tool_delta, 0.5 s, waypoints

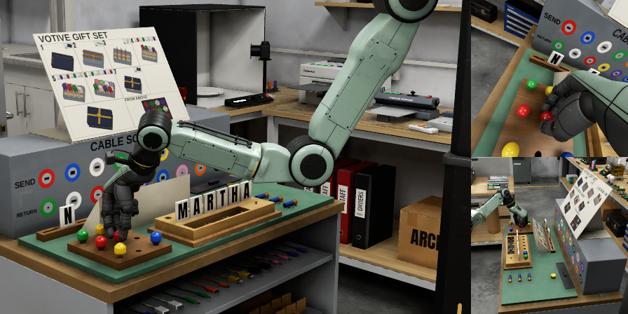R -257 563 1605, -2 98 -19, -56 15 82, 16, tips 20 38 148, 31 72 150, 8 74 150, -13 49 76. Base. Camera 627, 0 24 97, 100 -1 0

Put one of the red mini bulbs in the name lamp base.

R495496452500500496485t501509498i499495499m500494498r500501494 B500500500
